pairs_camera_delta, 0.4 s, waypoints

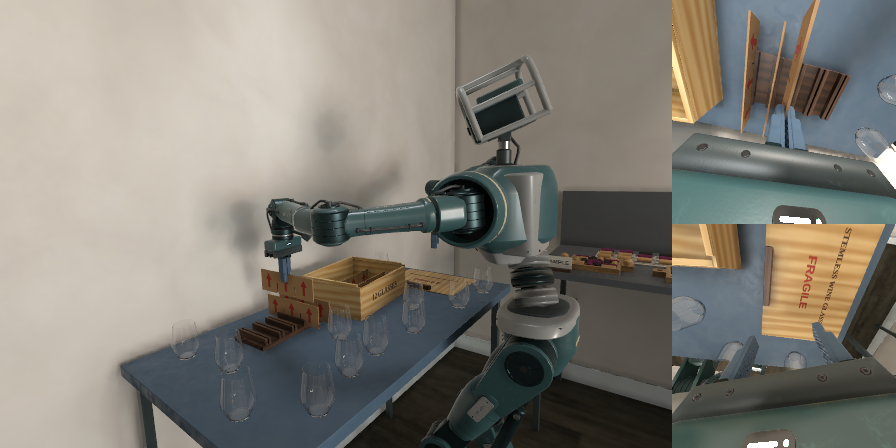R 380 72 1429, 3 99 15, 34 -15 93, 76. L -152 162 1124, 4 99 15, -62 14 -77, 2. Base. Camera 1281, -4 -99 -15

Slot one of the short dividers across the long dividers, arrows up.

R: position x=+0 y=+0 z=+0 | L: position x=+115 y=-55 z=+97 rotation rx=-0.3 ry=-1.4 rz=-0.5 grip=-2 | base forward=+0 left=+0 turn_left=+0.0
